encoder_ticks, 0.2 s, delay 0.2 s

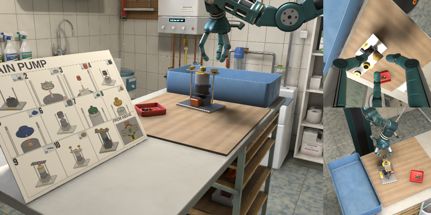R joints -25 54 61 -44 -113 -102, 600 162 219, 0 0 -100, -30 95 0, 52, tips 0 -35 153, 29 17 153, -29 17 153. Torso joints 811. Base. Camera -91 1160 371, 67 -68 -29, -71 -70 2
1767,2661,2740,1549,761,893,52,0,-35,153,29,17,153,-29,17,153,811,0,0,2048

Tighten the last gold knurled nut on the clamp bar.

1767,2586,2978,1554,761,640,69,0,-43,153,37,22,153,-37,22,153,811,0,0,2048
